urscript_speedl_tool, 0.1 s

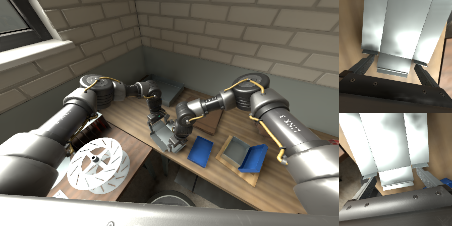R 45 634 310, -8 99 9, 75 0 66, 110. L -72 635 443, 8 99 -9, -75 0 -66, 110. Base. Head 3 49. Camera 1421, 0 75 66, 100 0 0

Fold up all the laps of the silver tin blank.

speedl(in_tool([0.022, 0.088, -0.068, -0.02, 0.07, -0.95]), a=5) # right
rq_move(93) # right
speedl(in_tool([0.013, 0.084, -0.063, -0.04, 0.08, -1.03]), a=5) # left
rq_move(93) # left
set_base([0.000, 0.000, 0.00])
set_head([0.00, 0.00])
